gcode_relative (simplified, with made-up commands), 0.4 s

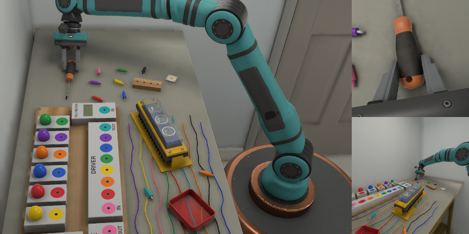R 871 -271 18, 2 50 -86, 100 -5 0, 32. Camera 772 1084 971, -17 -74 -65, -99 13 10

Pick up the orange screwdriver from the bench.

G91 G1 X0.0 Y0.8 Z11.5 A-2.0 B0.3 C0.0 S29.4
